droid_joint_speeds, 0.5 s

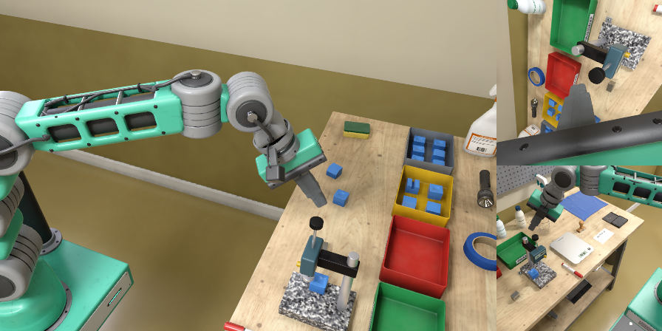R joints -29 9 10 73 -1 57 -90, 595 304 345, 45 26 -86, -74 -43 -52, 0. Torso joints 562. Camera 693 -267 886, -31 71 -63, 92 39 -1

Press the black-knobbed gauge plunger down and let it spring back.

[0.00, 0.02, 0.00, -0.02, 0.00, -0.01, 0.00, 1.00, 0.000]
